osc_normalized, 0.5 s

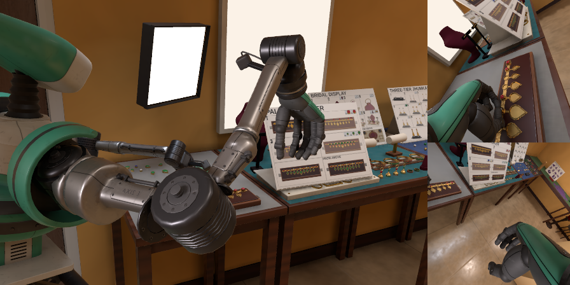R 416 -442 339, -18 0 -98, 98 0 -18, 36, tips 15 21 124, 21 72 125, 4 72 125, -12 73 122, -27 75 109. L 577 -15 29, 9 0 -100, -98 -17 -8, 0, tips 17 -40 105, 20 -52 107, 6 -44 74, -10 -40 66, -21 -39 59. Base. Camera -219 -862 600, 67 67 -31, 71 -70 2

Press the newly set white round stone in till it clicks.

[0.000, 0.000, 0.000, 0.000, 0.000, 0.000, 0.24, 0.000, 0.000, 0.000, 0.000, 0.000, 0.000, 0.000, 0.000, 0.000, 0.000, 0.000, 0.000, 0.000, 0.000, 0.000, -0.001, -0.001, 0.085, 0.000, 0.000, 0.000, 0.99, 0.000, -0.012, -0.010, 0.003, 0.014, -0.010, 0.000, 0.000, 0.000, 0.000, 0.001, -0.006, 0.000, 0.000, 0.000, 0.000, 0.000, 0.000]
